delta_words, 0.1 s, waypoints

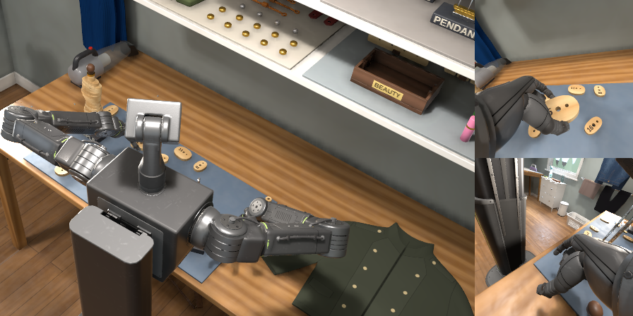R 118 1487 1080, -9 90 -42, -98 0 22, 43, tips 12 1 104, 13 77 105, 6 37 62, -8 34 55, -18 33 50. L -188 1426 1502, 49 87 -7, -16 1 -99, 32, tips 13 -8 104, 13 -67 105, 5 -38 53, -9 -36 47, -18 -35 43. Base. Camera 1596, 8 70 71, 99 -11 0

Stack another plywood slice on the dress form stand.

R away 1 close 1t501500500i500500500m500500500r500500499l500500499 L right 29 up 21 near 30 cw 13 close 15t501482498i501517497m500501501r499501500l501502502 B500501501
